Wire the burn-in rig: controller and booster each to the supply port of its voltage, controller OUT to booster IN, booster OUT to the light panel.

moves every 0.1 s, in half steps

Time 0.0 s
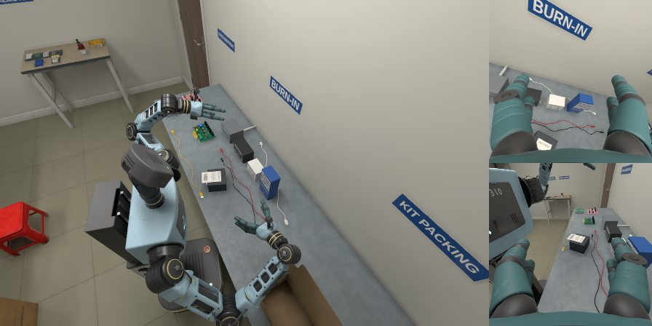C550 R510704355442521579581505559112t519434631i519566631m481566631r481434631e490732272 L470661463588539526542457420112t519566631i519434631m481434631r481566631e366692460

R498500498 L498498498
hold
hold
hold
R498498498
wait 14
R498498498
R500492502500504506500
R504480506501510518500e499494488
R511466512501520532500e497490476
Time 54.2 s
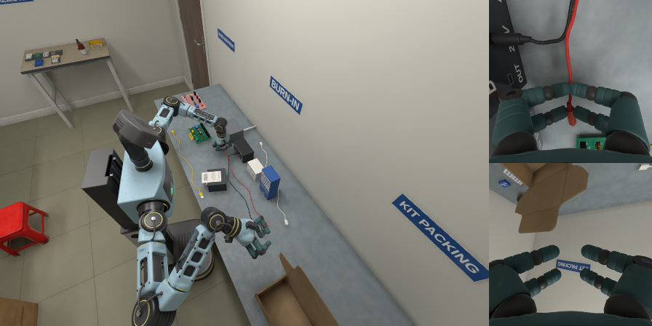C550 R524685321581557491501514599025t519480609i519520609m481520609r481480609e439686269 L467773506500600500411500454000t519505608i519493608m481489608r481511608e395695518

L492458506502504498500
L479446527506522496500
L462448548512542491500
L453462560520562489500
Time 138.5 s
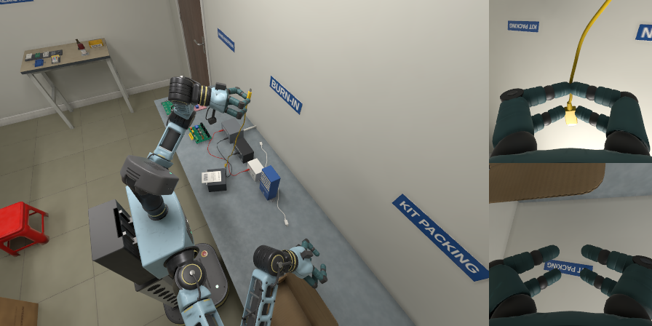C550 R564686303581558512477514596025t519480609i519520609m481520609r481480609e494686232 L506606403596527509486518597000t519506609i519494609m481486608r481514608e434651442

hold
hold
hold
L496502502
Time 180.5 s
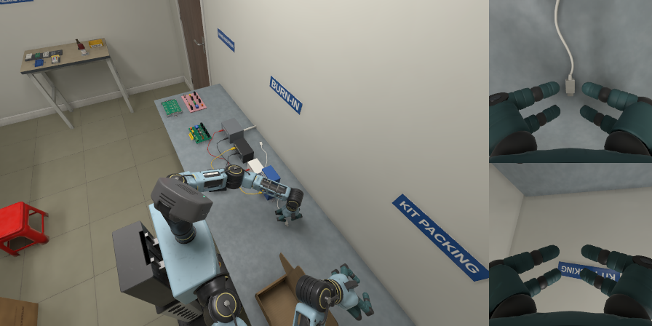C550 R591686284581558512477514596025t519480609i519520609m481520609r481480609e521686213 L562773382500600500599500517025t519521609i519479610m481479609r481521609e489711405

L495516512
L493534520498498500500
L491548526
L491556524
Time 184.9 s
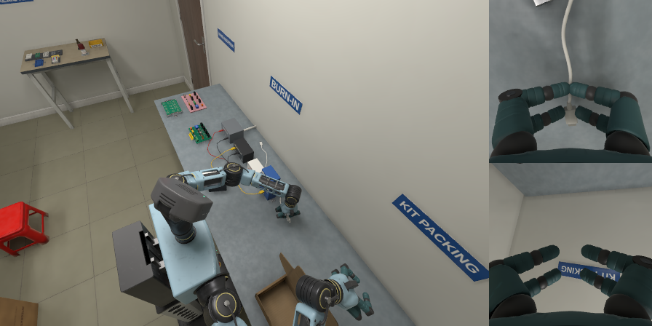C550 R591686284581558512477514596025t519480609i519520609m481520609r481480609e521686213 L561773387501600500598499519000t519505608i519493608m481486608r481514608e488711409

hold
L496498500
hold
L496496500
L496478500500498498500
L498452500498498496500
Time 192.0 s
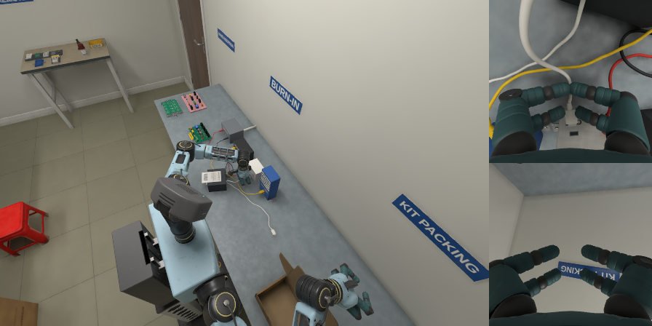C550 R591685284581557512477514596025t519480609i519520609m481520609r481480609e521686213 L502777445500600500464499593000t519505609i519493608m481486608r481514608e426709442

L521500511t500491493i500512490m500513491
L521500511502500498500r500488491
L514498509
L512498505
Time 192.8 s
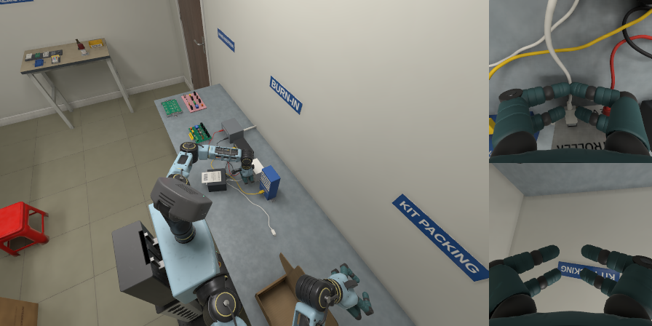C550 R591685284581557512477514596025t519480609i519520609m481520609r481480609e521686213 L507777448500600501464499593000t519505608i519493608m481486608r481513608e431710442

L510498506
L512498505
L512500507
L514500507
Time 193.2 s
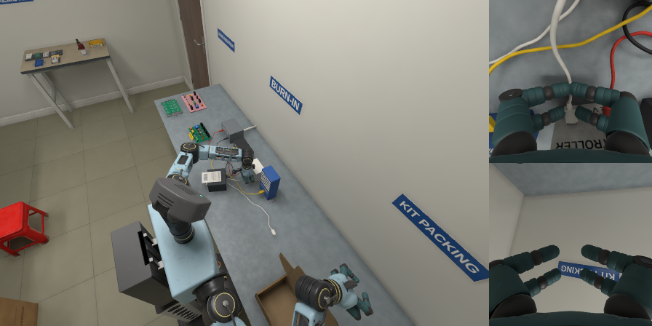C550 R590685284581557512477514596025t519480609i519520609m481520609r481480609e521686213 L508777449501600502464499593000t519505608i519493608m481486608r481513608e432711442

hold
hold
hold
hold
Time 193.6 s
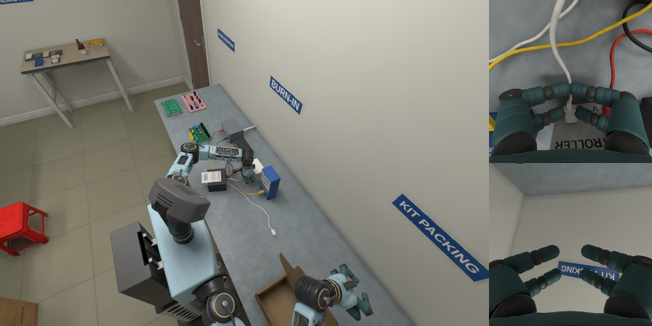C550 R590685284581557512477514596025t519480609i519520609m481520609r481480609e521686213 L508777449501600502464499593000t519505608i519493608m481486608r481513607e433711442

L512502505
hold
hold
L512502505
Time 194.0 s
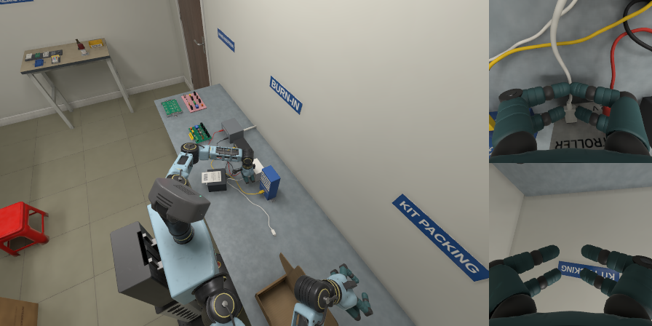C550 R590685284581557512477514596025t519480609i519520609m481520609r481480609e521686213 L508777449501600502464499593000t519505608i519493608m481486608r481513607e433711442

L512502503
hold
hold
L504498502
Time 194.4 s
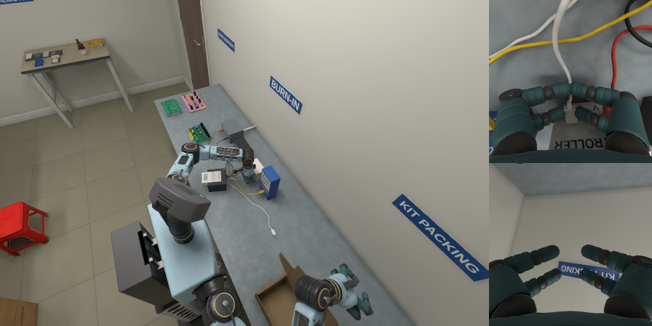C550 R590685284581557512477514596025t519480609i519520609m481520609r481480609e521686213 L509777449501600502464499593000t519505608i519493608m481486608r481513607e433711441

L500498500
L498498498
L496498498
L496498496
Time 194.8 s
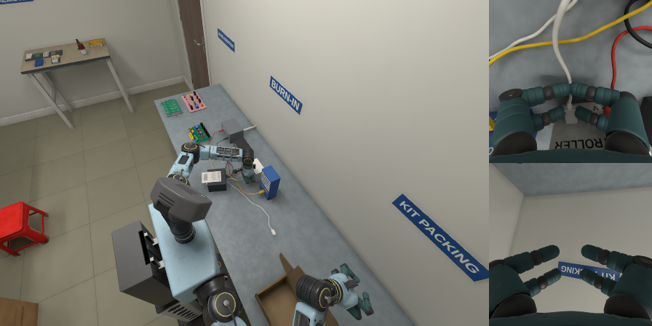C550 R591686284581558511477514596025t519480609i519520609m481520609r481480609e521686213 L509777449501600502464499593000t519505608i519493608m481486608r481513607e433711442

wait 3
Lr500488492
Lt500497496i500506494m500508495r500492495
Lt500508499i500495499m500500499r500501499
Lt500515500i500487501m500494501r500507501
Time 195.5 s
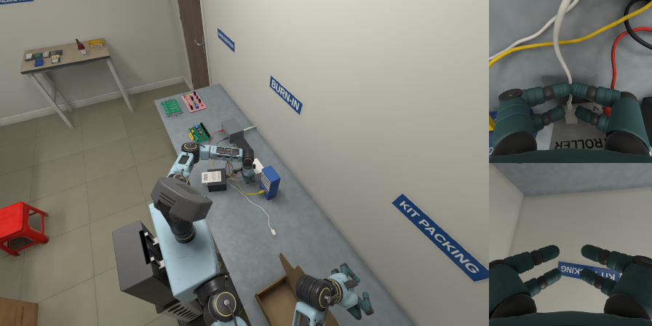C550 R591686284581558511477514596025t519480609i519520609m481520609r481480609e521686213 L508777449501600501464499593000t519506608i519493608m481486608r481514608e432711442

Lt500516501i500485502m500493501r500507501
Lt500510501i500489502m500493501r500507501
Lt500504501m500497501r500503501
hold
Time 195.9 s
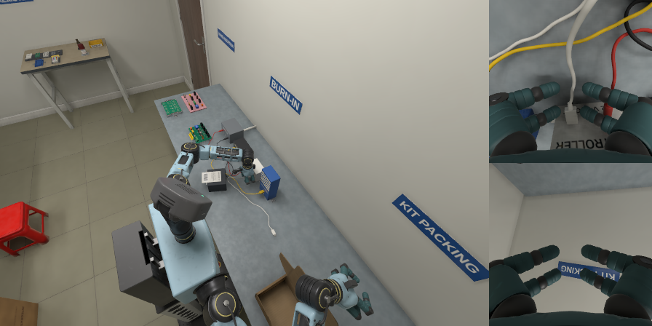C550 R591685284581557512477514596025t519480609i519520609m481520609r481480609e521686213 L508777449501600502464499593026t519521609i519479609m481479609r481521609e432711442

hold
L498498500
L496494498
L490480492t500499500
L487464481502502496500
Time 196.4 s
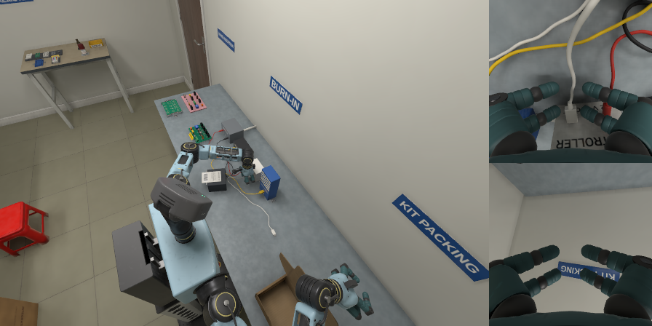C550 R591686284581558512477514596025t519480609i519520609m481520609r481480609e521686213 L508776448501600502464499593026t519521609i519479609m481479609r481521609e432711442

L496456450507512482500
L508458422514524463500
L524472407522534447500
L534484406529538435500
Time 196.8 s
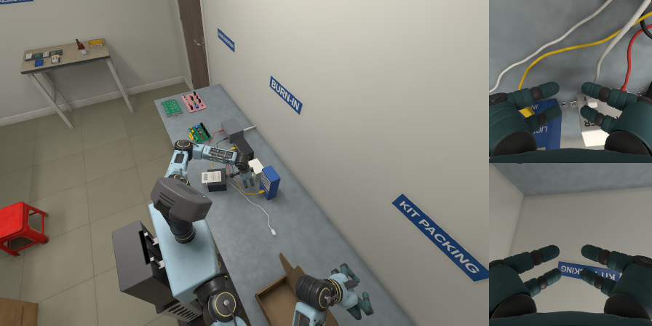C550 R591685284581557512477514596025t519480609i519520609m481520609r481480609e521686213 L509770439516598508473497596025t519520609i519479609m481479609r481521609e424707442

L540496410535542430500
L544502412539544432500
L548502410545548436500
L552500403551552444500
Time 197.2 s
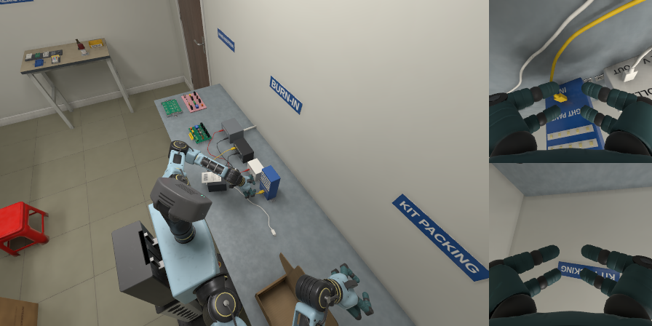C550 R591685284581557512477514596025t519480609i519520609m481520609r481480609e521686213 L518770425557580521495479598025t519520609i519479609m481479609r481521609e418708441

L555498391556556459500
L559494383559558479500
L559492381554558507500e595566482
L557492385548558534500e625548480
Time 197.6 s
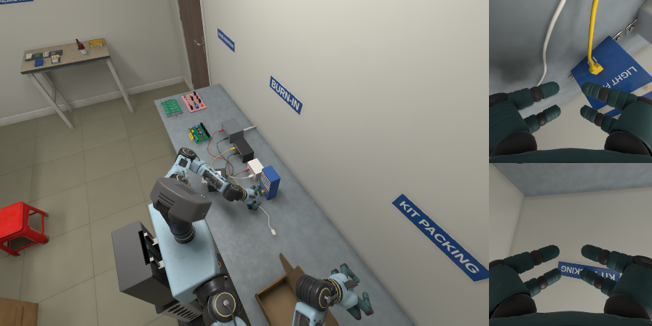C550 R591685284581557511477514596025t519480609i519520609m481520609r481480609e521686213 L527769407570568522521450584025t519520609i519479609m481479609r481521609e425718439

L551490394535554554500
L543492400521552569500
L538492406508548578500
L534492408500546582500
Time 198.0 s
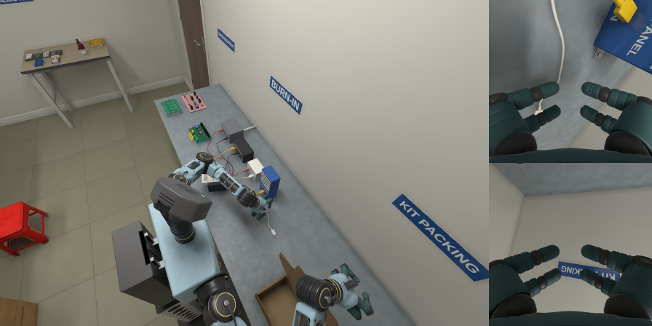C550 R591686284581558511477514596025t519480609i519520609m481520609r481480609e521686213 L535769391547587515560456567025t519520609i519479609m481479609r481521609e448722434

L536492408492544582500
L538492404488542579500
L539500398485536567500
L539508398486528549500
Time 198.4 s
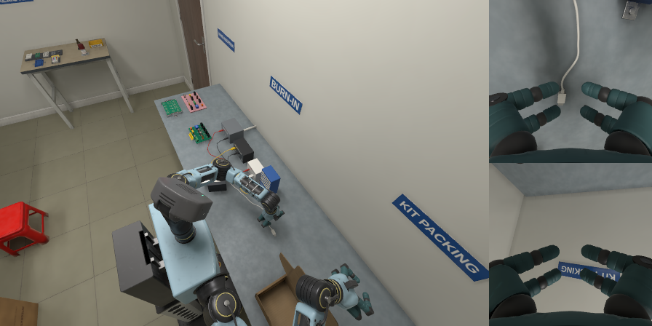C550 R591686284581558511477514596025t519480609i519520609m481520609r481480609e521686213 L540769375509600504585491552025t519520609i519479609m481479609r481521609e472719422

L528520421491518528500
L518526451
L505524478498502504500
hold
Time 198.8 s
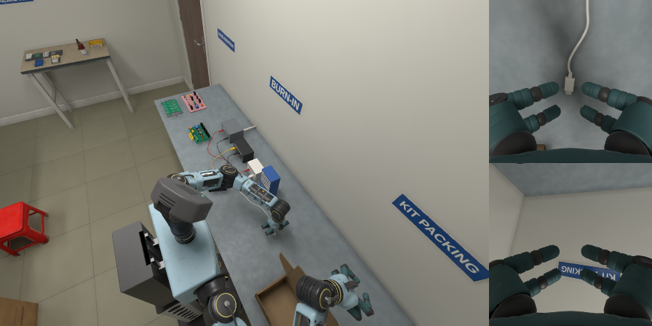C550 R591686284581558512477514596025t519480609i519520609m481520609r481480609e521686213 L543773367499600501588500547025t519520609i519479609m481479609r481521609e481720412

hold
hold
hold
hold
L496506506500502500500
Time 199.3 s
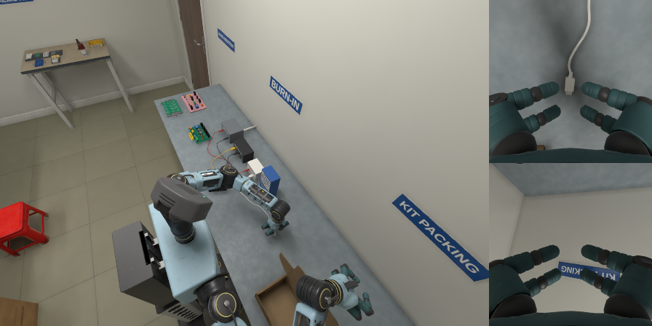C550 R591686284581558512477514596025t519480609i519520609m481520609r481480609e521686213 L543773367500600500588500547025t519520609i519479609m481479609r481521609e481720412

L493516514500504500500
L487532525498510498500
L483546529498514498500
L485554527498514498500
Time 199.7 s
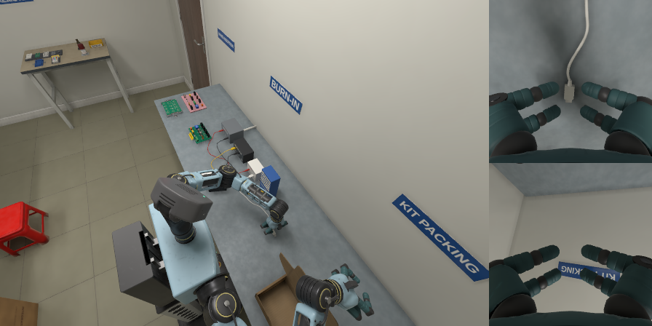C550 R591686284581558512477514596025t519480609i519520609m481520609r481480609e521686213 L542778370500600500590500543025t519520609i519479609m481479609r481521609e479721414

L489556519500512500500
L495546512
L496534504
hold
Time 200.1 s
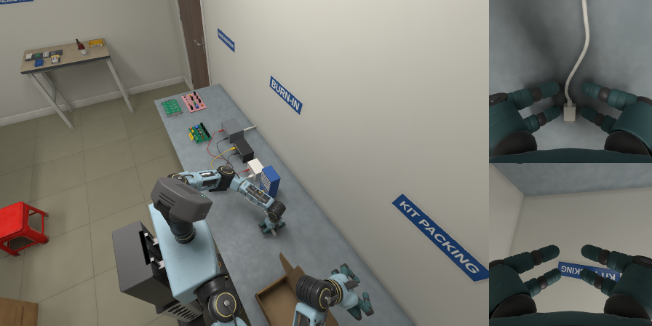C550 R591686284581558512477514596025t519480609i519520609m481520609r481480609e521686213 L541786372500600500592500539025t519520609i519479609m481479609r481521609e477724414

L496508500500500498500
Lt500501500
hold
hold
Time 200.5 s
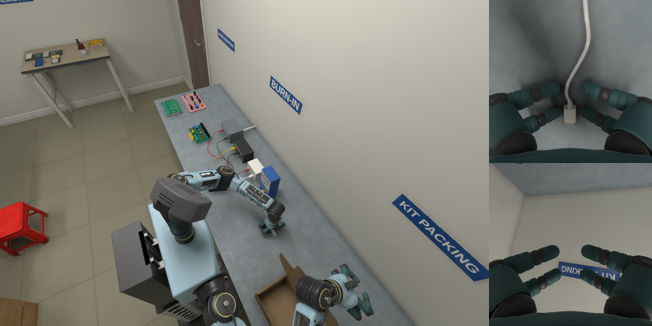C550 R591686284581557512477514596025t519480609i519520609m481520609r481480609e521685213 L541786372501600500592500538025t519521609i519479608m481480608r481521609e477724414

Li500500501
L498506502t500496501i500504501m500504501r500495501
hold
Lt500496501i500504501m500504501
Lt500495500i500504500m500505500r500495500
Lt500495500i500504500r500495500
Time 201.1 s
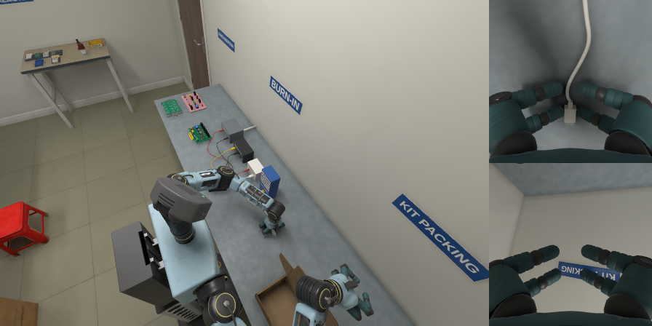C550 R591686284581557512477514596025t519480609i519520609m481520609r481480609e521686213 L541786372501600500592500538016t519516609i519484608m481484609r481516609e477724414

Lt500495500i500504500m500504500
Lt500496501i500504501m500499501r500501501
Lt500496501i500504501
Lt500496501i500504501
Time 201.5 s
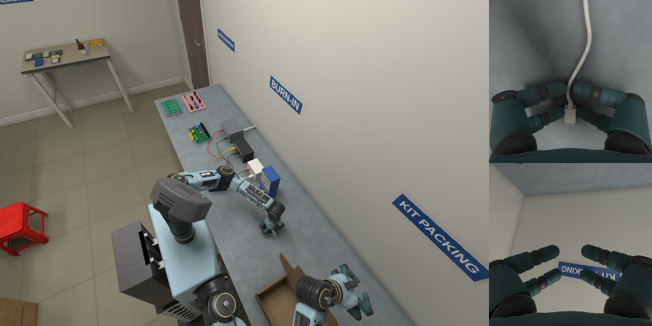C550 R591686284581557512477514596025t519480609i519520609m481520609r481480609e521686213 L541786372501600500592500538006t519510609i519488608m481485608r481515609e477724414

Lt500495501i500504501
Lt500495501i500504501
Lt500495500i500505500
Lt500495500i500501500
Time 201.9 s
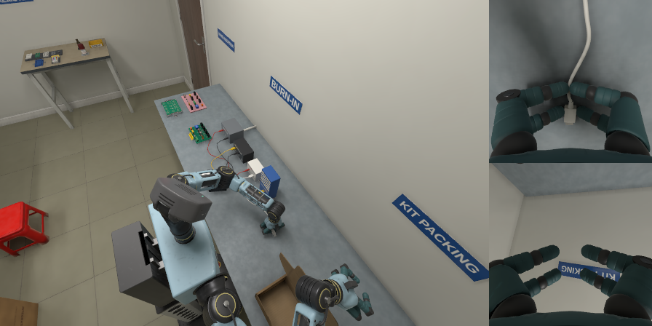C550 R591686284581557512477514596025t519480609i519520609m481520609r481480609e521686213 L541786372501600500592500538000t519506609i519491609m481484609r481516609e477724414

Lt500498498i500504498m500504498r500496498
Lt500495496i500508494m500508495r500491495
Lt500494494i500512492m500512493r500488493
hold
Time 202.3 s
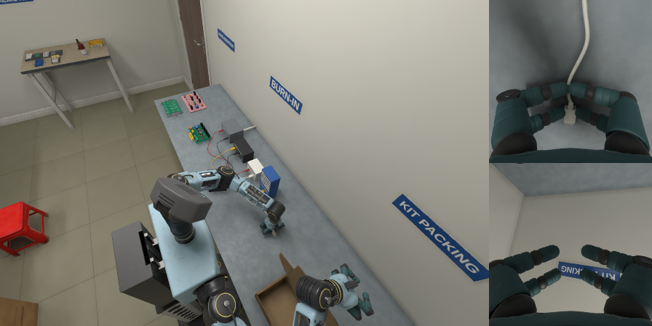C550 R591686284581557512477514596025t519480609i519520609m481520609r481480609e521686213 L541786372500600500592500538000t519505608i519491608m481486608r481514608e477724414

Lm500510494r500490494
L496500500
L496496500
L496486500
L496476502t500494496i500510493
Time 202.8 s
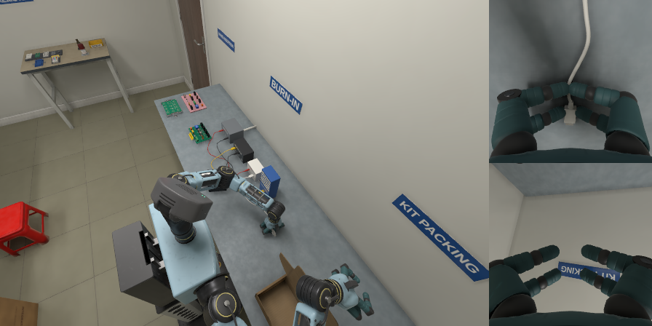C550 R591686284581558512477514596025t519480609i519520609m481520609r481480609e521686213 L541785372500600500592500538000t519505608i519492608m481486608r481514608e477724414

R496498500 L498460502
L498448500
L498442500
L498444500
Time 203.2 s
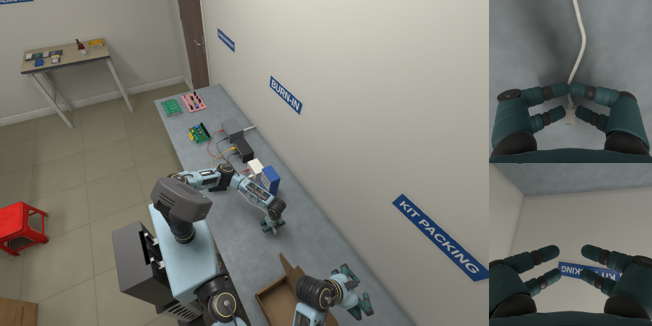C550 R591686284581557512477514596025t519480609i519520609m481520609r481480609e521686213 L541777372501600500592500538000t519505608i519492608m481486608r481514608e477722415

L498454500
hold
hold
hold
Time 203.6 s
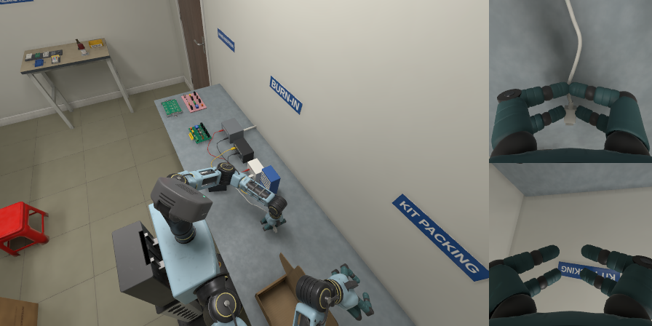C550 R591686284581558512477514596025t519480609i519520609m481520609r481480609e521686213 L541773372500600500592500538000t519505608i519492608m481486608r481514608e478720416

hold
hold
L498478502
L496454506502498498500
L485422525507492486500
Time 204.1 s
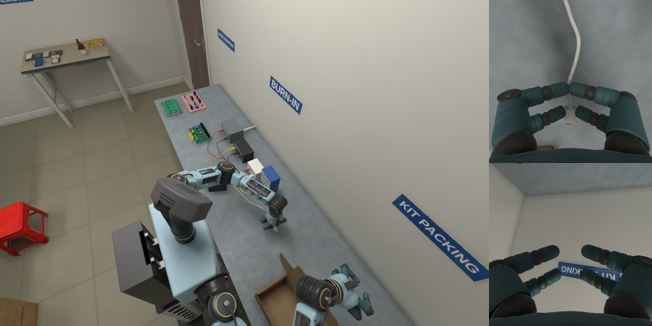C550 R591686284581558512477514596025t519480609i519520609m481520609r481480609e521686213 L541769372501600500592499539000t519505608i519492608m481486608r481514608e478719417

L470406547517484469500
L455416572524476451500
L442438591529470439500
L435466603529464431500
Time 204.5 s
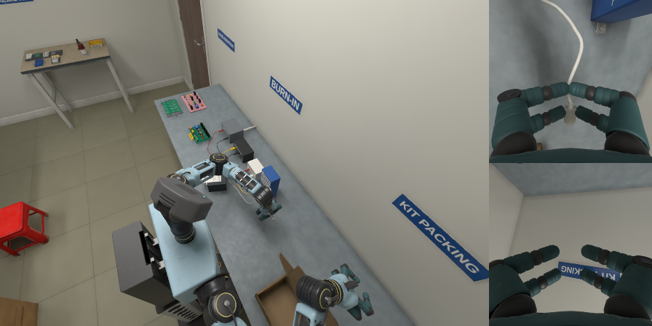C550 R591686284581557512476514596025t519480609i519520609m481520609r481480609e521685213 L535757384526595515582470549000t519505608i519492608m481486608r481514608e469715427

L431484609525462427500
L423494620515458431500
L418500626501454440500
L412502634486450453500
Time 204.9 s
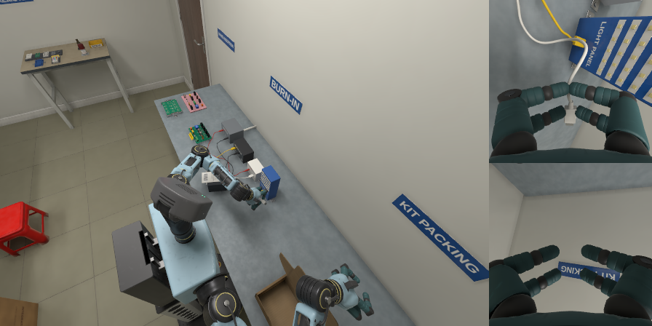C550 R591686284581557512476514596025t519480609i519520609m481520609r481480609e521685213 L524755404553579531551441562000t519504608i519492609m481486608r481514608e444714439

L408504638474448463500
L406506641467446472500
L408506640463444474500
L408504640459444476500
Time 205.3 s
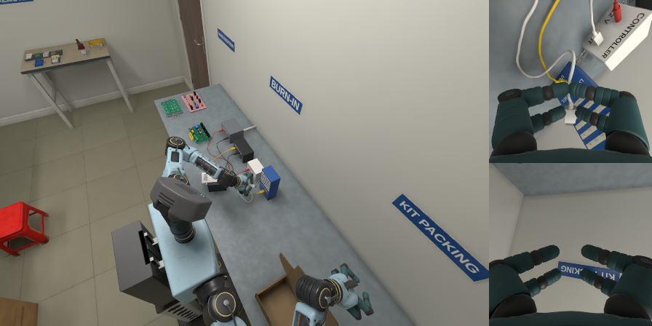C550 R591686284581557512476514596025t519480609i519520609m481520609r481480609e521686213 L510757426557575533520448583000t519504608i519492608m481486608r481514608e415702442

L409502642459444476500
L409502642459444478500
L409502642457444482500e416424454
L410500640454444498500
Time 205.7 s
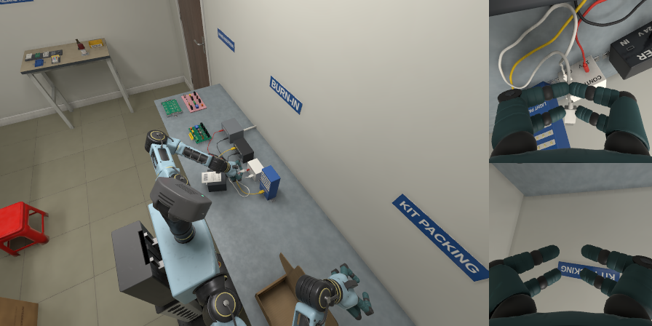C550 R591686284581557512477514596025t519480609i519520609m481520609r481480609e521686213 L496758449555577532487469594000t519504608i519492608m481486608r481514608e397686436

L414498636451446514500
L422500624448452534500
L433508611446456547500
L452528596447462557500
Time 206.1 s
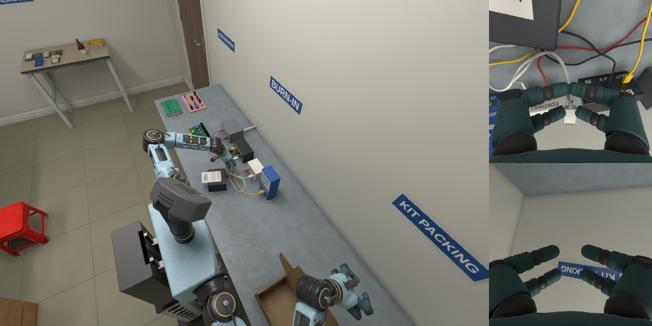C550 R591686284581557512477514596025t519480609i519520609m481520609r481480609e521686213 L483759470532592521464491593000t519504608i519492608m481486608r481514608e395683434

L470550583449466558500
L493576562458472552500
L510592542470478539500
L519586521483486525500
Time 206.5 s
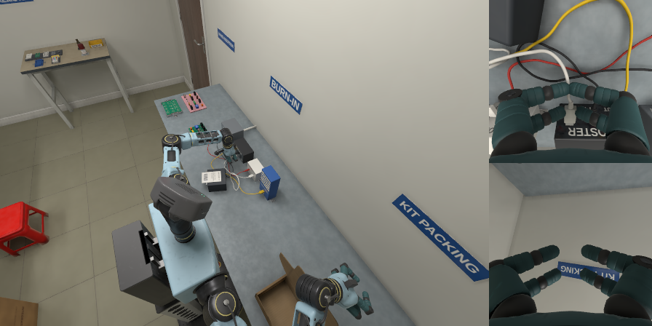C550 R591686284581558512477514596025t519480609i519520609m481520609r481480609e521686213 L481770481505600502451501587000t519504608i519493608m481486608r481514608e411697442

L518566509
L512540501
hold
hold
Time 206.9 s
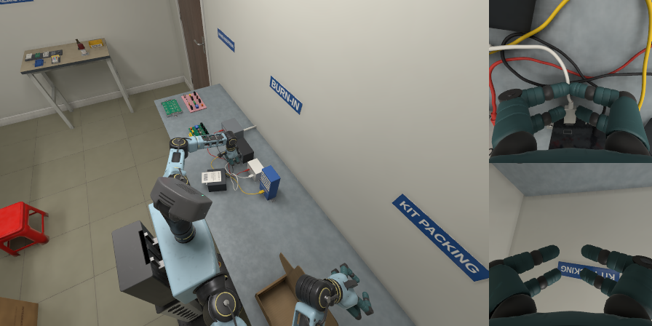C550 R591685284581557512477514596025t519480609i519520609m481520609r481480609e521686213 L483777481501600500450501586000t519504608i519493608m481486608r481514608e419704442

hold
hold
hold
hold
hold
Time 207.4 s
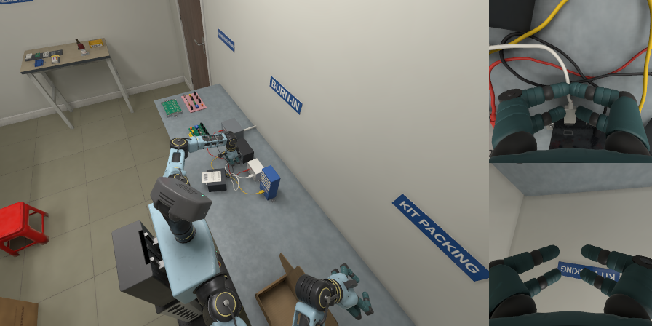C550 R591686284581557511477514596025t519480609i519520609m481520609r481480609e521686213 L483777481501600500450501586000t519504608i519493608m481486608r481514608e419704442

L500498496
hold
hold
hold
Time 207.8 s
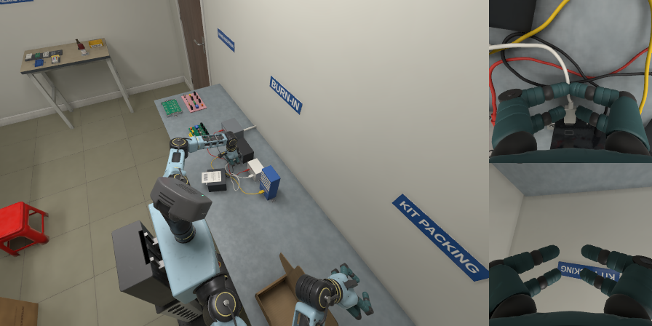C550 R591686284581557511477514596025t519480609i519520609m481520609r481480609e521686213 L484777481501600500450500586000t519504608i519492608m481486608r481514608e419704442

hold
hold
hold
L506500502502500498500t500493494i500512491m500512492r500487491
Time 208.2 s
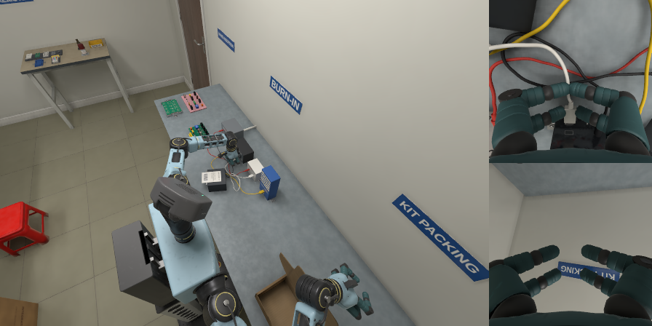C550 R591686284581557512477514596025t519480609i519520609m481520609r481480609e521686213 L484777481501600500450500586000t519504608i519493608m481486608r481514608e419704442

L512500505502500496500t500492494i500512490m500513491
L516498509
L518498509502500498500i500512490
L514498507
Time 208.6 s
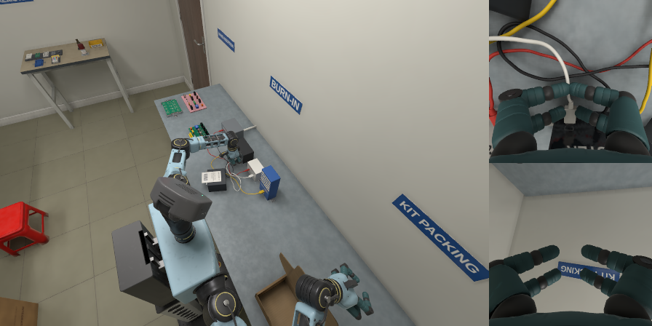C550 R591686284581557512477514596025t519480609i519520609m481520609r481480609e521686213 L486777482503600501450500586000t519504608i519493608m481487608r481514608e421705442

L512498505
L510498504r500487491
L508498504
L508498504
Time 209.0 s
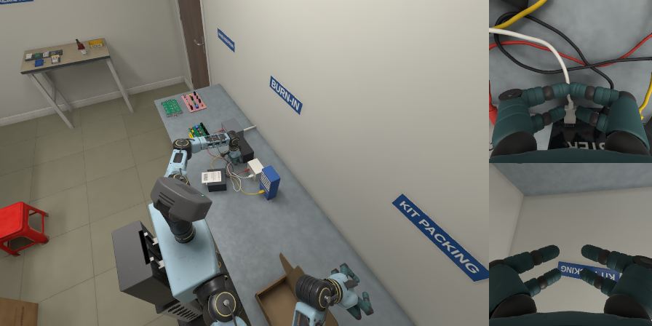C550 R591686284581557512477514596025t519480609i519520609m481520609r481480609e521686213 L488777483503600501450500586000t519504608i519493608m481487608r481514608e423706443

L508500504
L510498504
L512498503
L512498503
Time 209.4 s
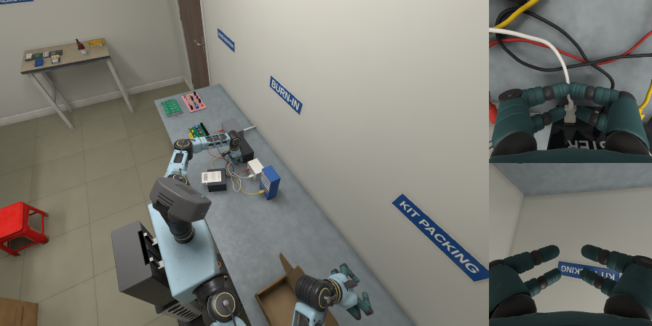C550 R590685284581557512477514596025t519480609i519520609m481520609r481480609e521686213 L489777484503600501450500586000t519504608i519493608m481487608r481514608e425706443

L512498505
L512498503
hold
hold
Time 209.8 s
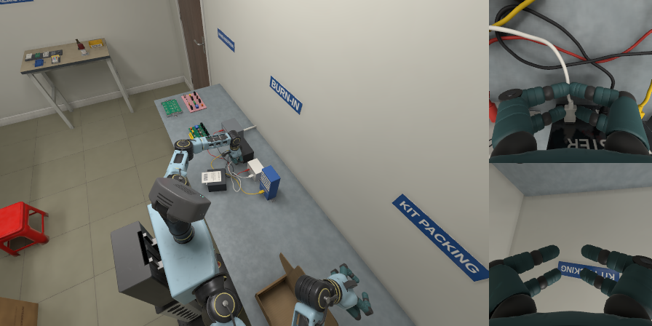C550 R590685284581557512477514596025t519480609i519520609m481520609r481480609e521686213 L489777484503600502450500586000t519504608i519493608m481487608r481514608e425707443

hold
L510500504
L512500503
hold
